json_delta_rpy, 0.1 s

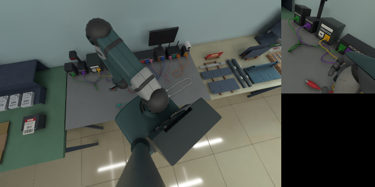R 437 80 57, 5 30 -95, 96 -27 -3, 18, tips 17 23 106, 18 67 108, 6 44 74. Base. Head -38 69. Camera -16 139 903, 29 -22 -93, -61 -79 0

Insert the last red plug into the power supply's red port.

{"arm": {"position": {"x": 0.3, "y": -0.6, "z": 0.1}, "grip": 0.15, "thumb": {"thumb_x": 0.5, "thumb_y": 2.1, "thumb_z": 0.0}}}
